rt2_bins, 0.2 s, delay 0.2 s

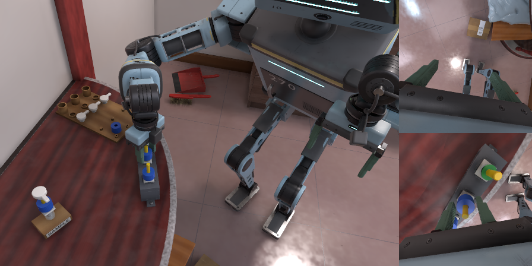R 540 -238 93, 0 -1 -100, -99 -11 0, 43. L 380 206 297, 0 0 -100, 0 -100 0, 110. Base. Camera 961 229 805, -59 -40 -70, -63 77 9

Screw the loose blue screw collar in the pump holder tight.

0 128 128 128 128 128 211 154 128 128 128 128 128 128 0 128 128 128
